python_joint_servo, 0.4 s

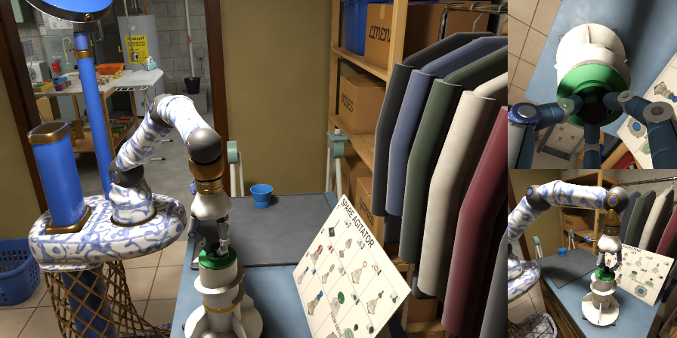R joints 34 41 -42 63 27 84 -70, 378 -454 265, 2 0 -100, 100 0 2, 25, tips 0 -20 146, 20 10 146, -17 9 146. Torso joints 578. Base. Camera 457 -1264 803, 2 92 -39, 100 -4 -4
arm.servo_j([0.586, 0.716, -0.729, 1.100, 0.477, 1.472, -1.229])
arm.gripper.move(0.025)
arm.move_thumb(0.000, -0.020, 0.146)
arm.move_index(0.020, 0.010, 0.146)
arm.move_middle(-0.017, 0.009, 0.146)
torso.move(0.578)
base.move(0.000, 0.000, 0.000)

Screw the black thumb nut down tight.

arm.servo_j([0.514, 0.776, -0.908, 1.092, 0.609, 1.517, -0.381])
arm.gripper.move(0.010)
arm.move_thumb(0.000, -0.008, 0.140)
arm.move_index(0.003, 0.002, 0.138)
arm.move_middle(-0.003, 0.002, 0.139)
